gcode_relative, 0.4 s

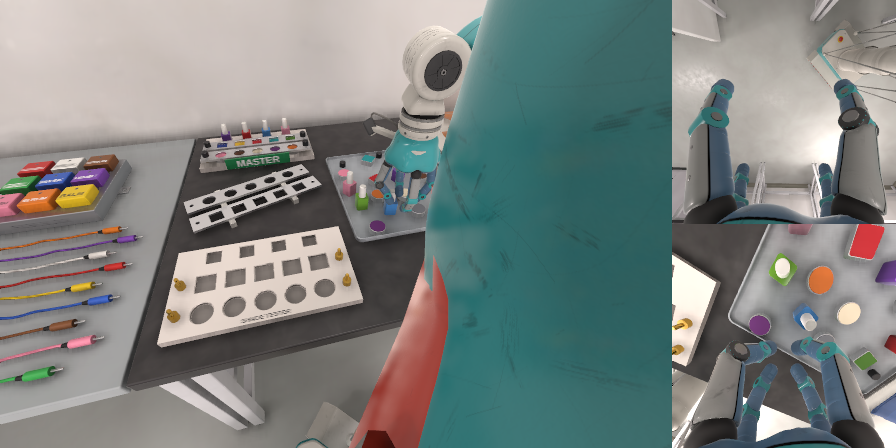R 196 -448 76, 1 0 -100, -85 -52 -1, 26, tips 0 -20 123, 20 0 123, 0 20 123, -20 0 123. L 349 442 527, 0 0 -100, 0 -100 0, 126, tips 0 73 123, 73 0 123, 0 -73 123, -73 0 123. Base. Head -60 45. Camera 116 -70 376, 35 -61 -71, -87 -50 0

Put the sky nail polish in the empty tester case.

T1 G91 G1 X19.9 Y-27.0 Z5.0 A0.0 B0.0 C0.0 S26.5
